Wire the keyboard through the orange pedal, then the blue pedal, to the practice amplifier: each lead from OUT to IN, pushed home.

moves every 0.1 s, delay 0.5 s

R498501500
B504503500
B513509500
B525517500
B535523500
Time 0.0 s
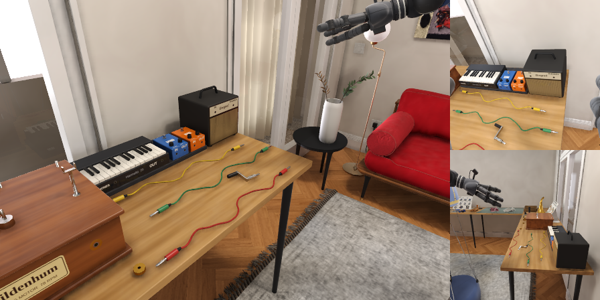C529 R581530492412537532542526587152t500408677i515590678m485590678e741568465

B544528500
B549532499
B550533499
B546530500
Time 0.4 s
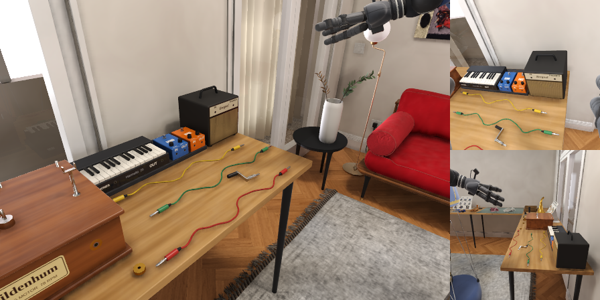C529 R578529492412536532542526587152t500408677i515590678m485590678e738568466

B539525500
B530519501
R499501499 B518511501
hold
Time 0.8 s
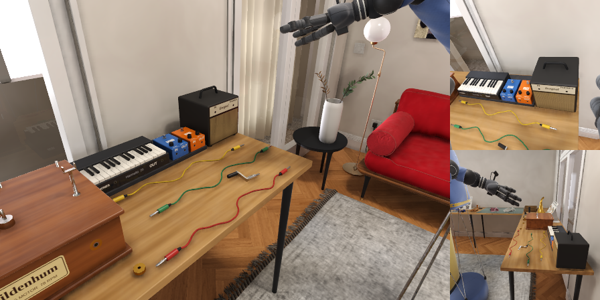C529 R552531495413537532543526587152t500408677i515590678m485590678e717567467

hold
hold
hold
hold
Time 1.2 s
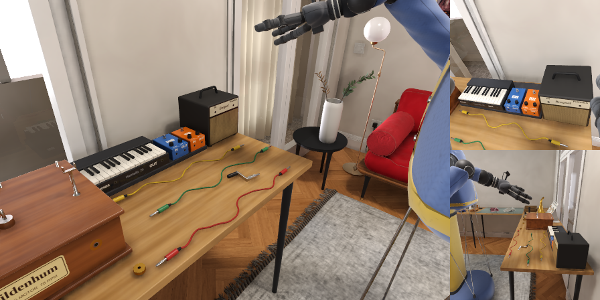C529 R535530495413537532543526587152t500408677i515590678m485590678e698567467

hold
hold
hold
hold
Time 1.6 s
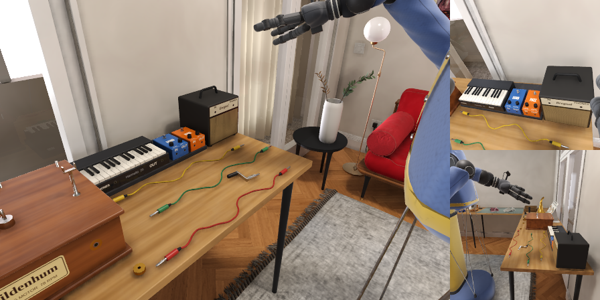C529 R536530495412536532542526587152t500408677i515590678m485590678e696567467

R500500498
hold
hold
hold
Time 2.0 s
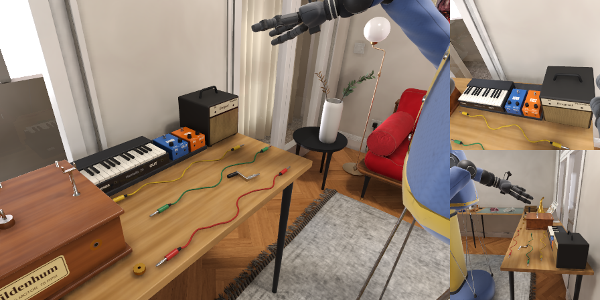C529 R535530495413537532542526587152t500408677i515590678m485590678e695567468

hold
hold
hold
hold
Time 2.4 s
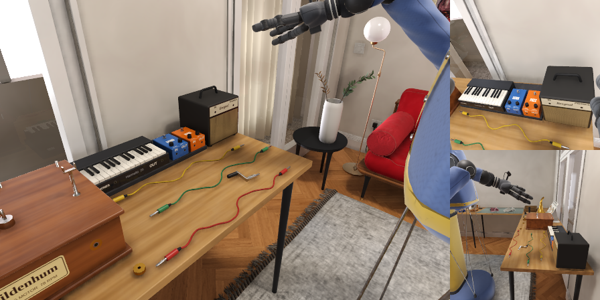C529 R535530495412537532542526587152t500408677i515590678m485590678e695567468

R490507503489503501500t500503500i500497500m500497500
R480513508478507502500t500512500i500489500m500489500
R477516511473509502500i500488500m500488500
R479517510472509502500t500510499i500489499m500489499
R482516508473510501500t500508499i500490499m500490499
R483516508474511501500t500507500i500489500m500489500
R484515508474512500500t500506500i500488500m500488500e481489519
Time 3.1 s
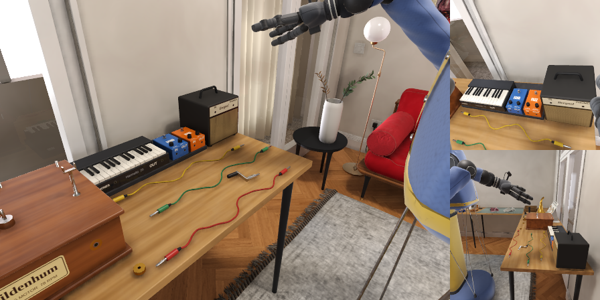C529 R533531495413538531543532584152t500409677i515589678m485589678e694566470

R485516508474513500500t500506500i500488500m500488500e479491517
R486515508475515499500t500507500i500488500m500488500e478491518
R487514508476516499500t500508500i500488500m500488500e480488518
R488512507477517499500t500509500i500488500m500488500e489473522
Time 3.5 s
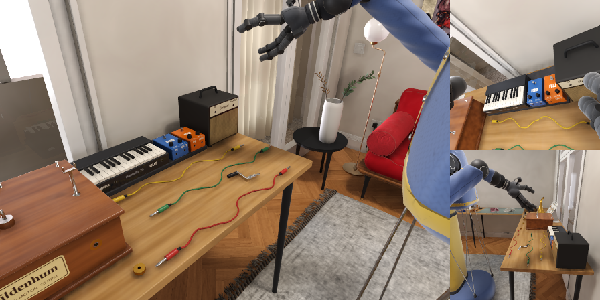C529 R524539500415547525552563558128t500423677i515574678m485574678e687559481

R490512507478517499500t500509500i500488496m500488496e490474520
R491510506478518499500t500509500i500488490m500488490e490474520
R492510505479519500500t500509500i500487484m500487484e490473519
R493507505480521500500t500509500i500488486m500488486e493468520
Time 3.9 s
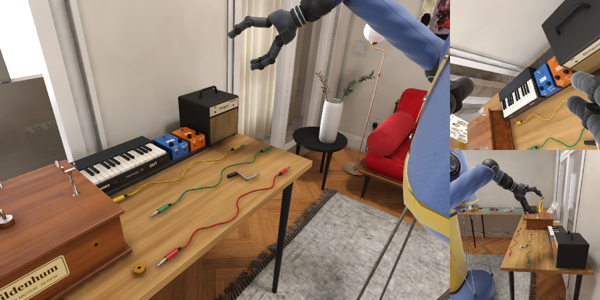C529 R517546504420556522559578520106t500431677i515559678m485559678e678556488

R494507503480522501500t500511494i500489492m500489492e492468518
R495505502482523501500t500512489i500490497m500490497e489475515
R496504501483523502500t500512485i500494499m500494499e489478513
R496503499484523503500t500513488i500495500m500495500e489480512
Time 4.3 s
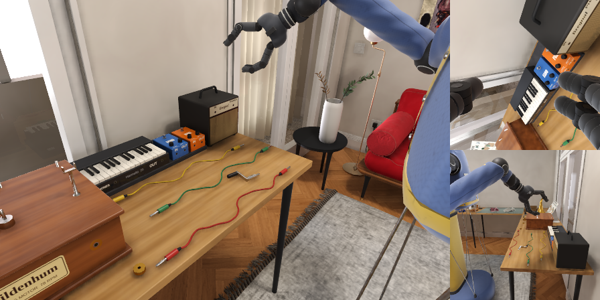C529 R513551508426564521560577477079t500442677i515543674m485543674e672547496

R497502498484524504500t500510492i500496500m500496500e490478512
R498502497485525505500t500507497e491476511
R500501497485524505500t500505499e494471511
R501501496485524506500t500505500e493477509
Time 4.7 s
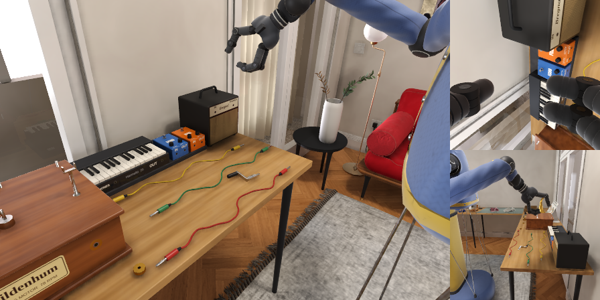C529 R510555510433570525542564435047t500458669i515528660m485528660e666534505

R501502496486524507500e494481508
R501503495486525508500t500506498i500496498m500496498e494483507
R502503495486524509500t500501499i500499499m500499499e497480506
R503504494486524509500t500504498i500496498m500496498e496485505
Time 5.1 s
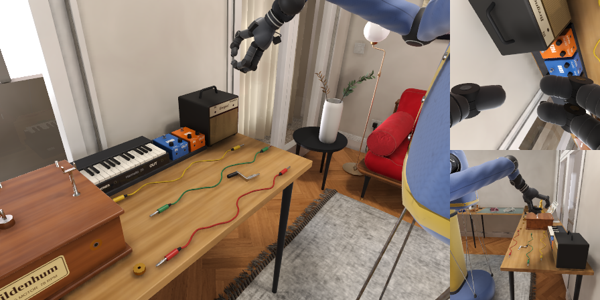C529 R509556510437572530515550415031t500470658i515523660m485523660e662527508

R503505494486523509500t500500501i500502501m500502501e495487504
R502507494485523509500e496482505
R502509494484523509500e495484504
R502510494484523509500t500499501e494486503
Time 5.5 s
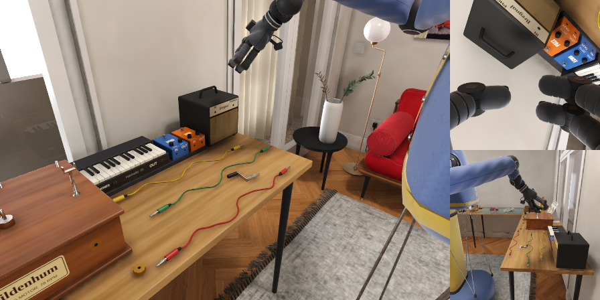C529 R509557510442573536479529407025t500475658i515522660m485522660e659519512

R502511494484523508500e494489504
R502512494484523508500e495487504
R502513494484523508500e495489503
R501514495484523507500e494488504
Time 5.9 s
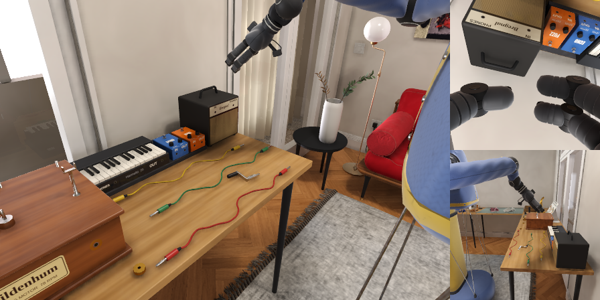C529 R510560508446574540442501419023t500477658i515522660m485522660e655511514

R502515495484523507500e495489503
R502514496485523506500e494487504
R502515496485524506500e494489504
R502515496485524506500e493488503
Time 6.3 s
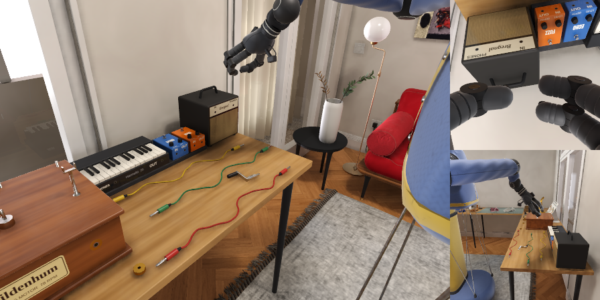C529 R511564506449576540422479441024t500476659i515522660m485522660e652508516

R503516497485525505500e492490503
R503515498485525505500e492489502
R503515498486525505500e493489502
R504514499487526504500e492487503
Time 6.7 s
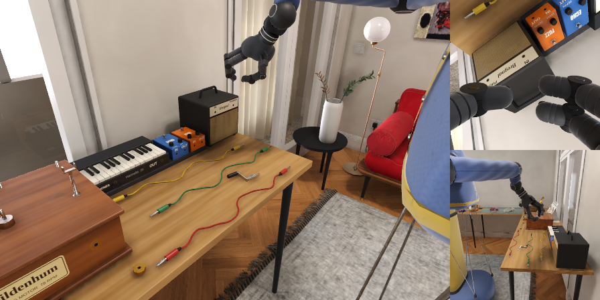C529 R512570505454580539411460478024t500476659i515522660m485522660e649504517

R505515500488526504500e491487502
R504516501489526503500
R503520502488524501500
R498534505486516493500e476496502
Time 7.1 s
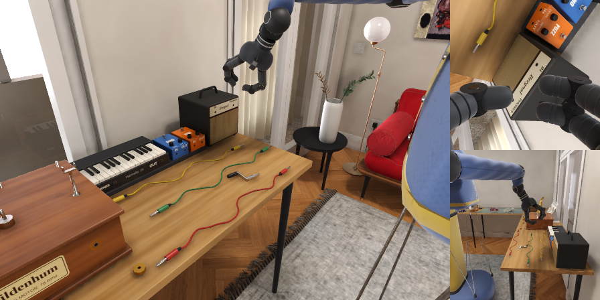C529 R513577504461585535414452520024t500476659i515522660m485523660e644500518

R494551509484507485500e458487503
R489557510484501482500e446491501
R489557509485500483500e445499498
R492549506488500487500e454507496
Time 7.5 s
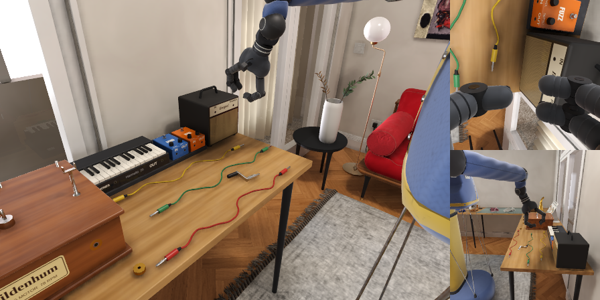C529 R515584505469589533433455558024t500476659i515523660m485523660e639496519

R495541504492500491500e466514495
R499532502495500495500e480514496
R499523500498500498500
R500513499
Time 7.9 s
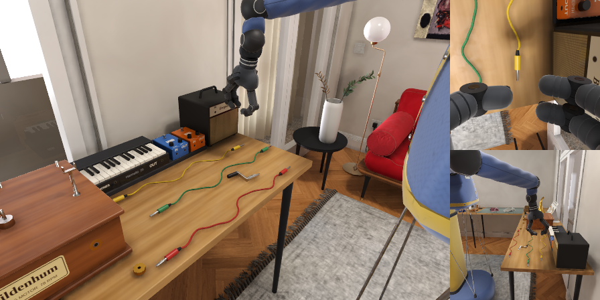C529 R513604508489598516437481575024t500476659i515523660m485523660e623494520

hold
hold
R500500499500500500500
hold
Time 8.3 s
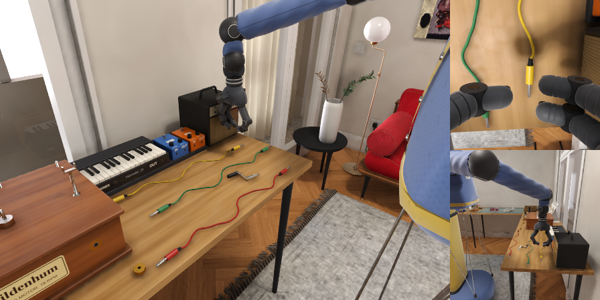C529 R510622510504600502436502577024t500476659i515523660m485523660e607498518

R500502499
R499513501500499500500
R498524502500498500500
R498529502500498500500
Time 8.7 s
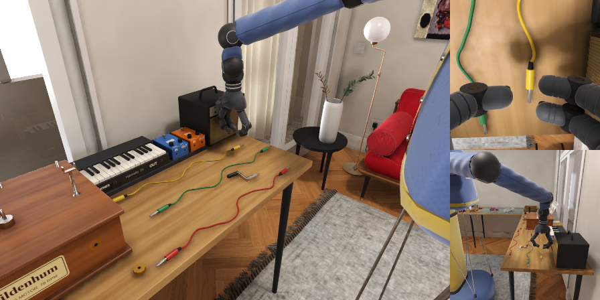C529 R510625510505600501436502577024t500476659i515523660m485523660e606500518

R499528501
R500522499501499500500
R501516498
R500508499
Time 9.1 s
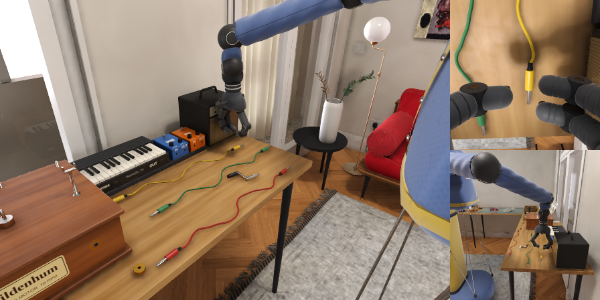C529 R510627511505600501435503576024t500476659i515523660m485523660e605501517

hold
hold
hold
hold
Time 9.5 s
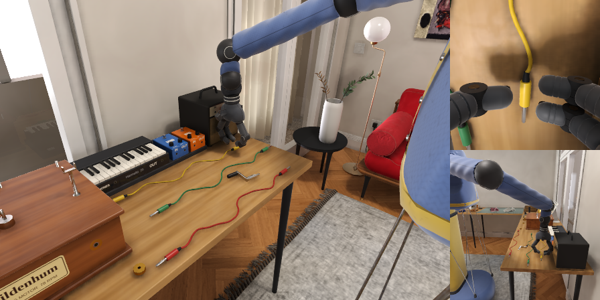C529 R509639512506600501434503575024t500476659i515523660m485523660e602507516

R500500498
hold
R500500498
R500500498
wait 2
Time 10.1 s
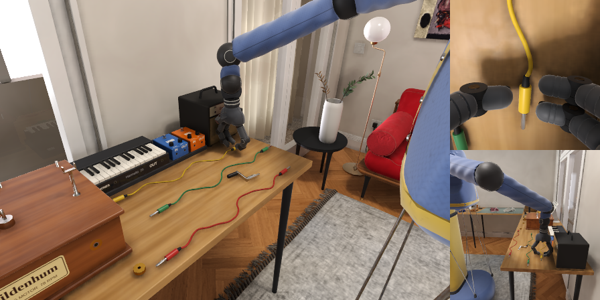C529 R509641512505600501434503575024t500476659i515523660m485523660e602509515

hold
R500502499
R500504499
R501505499
R501504499e496500499
R500504498e496500499
R499504498e496501499
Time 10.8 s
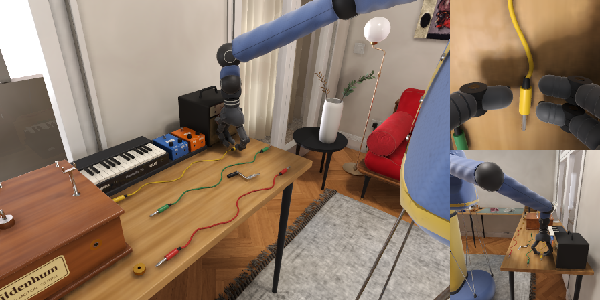C529 R509641511505600501434503575024t500476659i515523660m485523660e602509515

R500505498e500501500
R500504499
R501505499
R501505499
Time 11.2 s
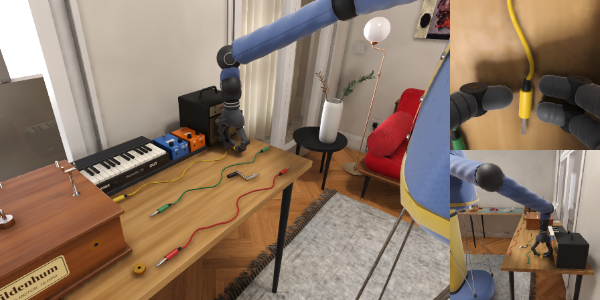C529 R509643511506600501434503575024t500476659i515523660m485523660e601509515

R500499499
Ri500501502
R500500499
R501501498
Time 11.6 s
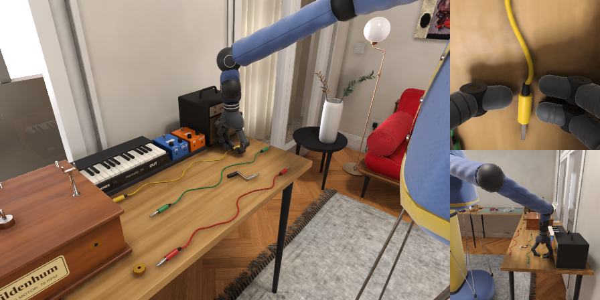C529 R509645511505600501434503575024t500476659i515522659m485523660e600510515

hold
hold
R502500499t500504500i500497501m500497501
R504500500t500505500i500495500m500495500
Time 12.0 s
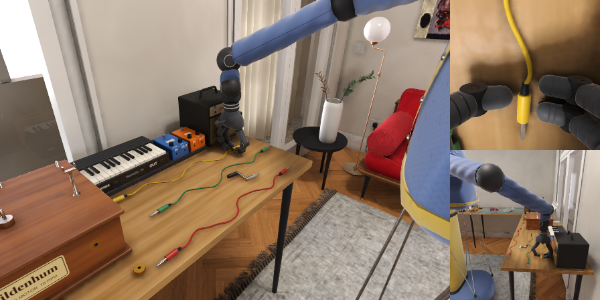C529 R509645512505600501434503575024t500476659i515523660m485523660e600510515

Rt500505500m500495500
Rt500504500i500495500m500495500
Rt500503500i500495500m500495500
Rt500503500i500495500m500495500
Rt500503500i500495500m500495500
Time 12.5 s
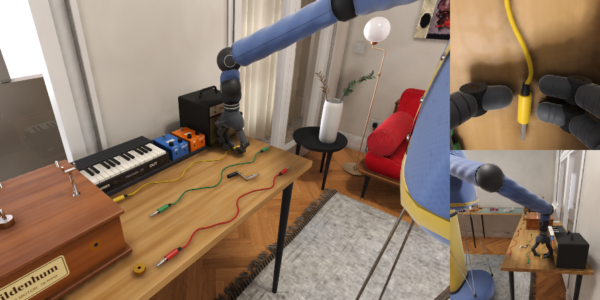C529 R509645511505600501434502575023t500477659i515522660m485522660e601510515

Rt500499500i500495501m500500499
Ri500495500m500501499
Rt500499499i500494500
Ri500494499
